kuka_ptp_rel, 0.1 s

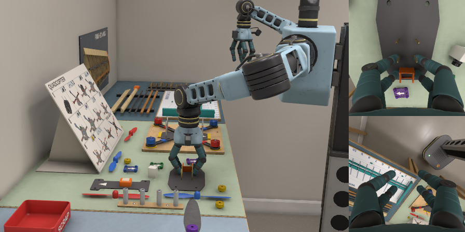R joints 118 98 -92 120 -80 114 70, 326 -423 254, 0 0 -100, -70 71 0, 42, tips 19 -29 131, 19 29 131, -19 29 131, -19 -29 131. L joints 84 86 -107 126 -104 72 57, 345 332 18, -1 0 -100, 97 25 -1, 26, tips 18 21 130, 19 -21 131, -19 -21 131, -19 21 131. Torso joints 723. Base. Camera 9 1534 509, 29 -92 -26, -95 -31 2

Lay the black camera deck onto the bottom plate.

L: PTP_REL {A1 0.66, A2 0.26, A3 0.80, A4 0.76, A5 0.82, A6 1.28, A7 -0.28}
L: GRIP(10.8)
